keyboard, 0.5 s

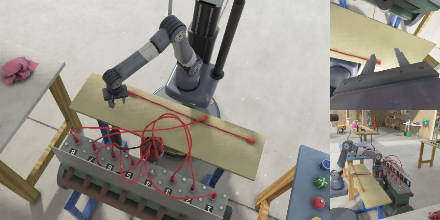R -186 1273 770, -3 100 9, -97 0 -24, 55. Base. Camera 1419, 4 87 50, 100 -4 0

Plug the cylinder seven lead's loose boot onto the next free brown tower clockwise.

> d101 f1 s1 i10 e18
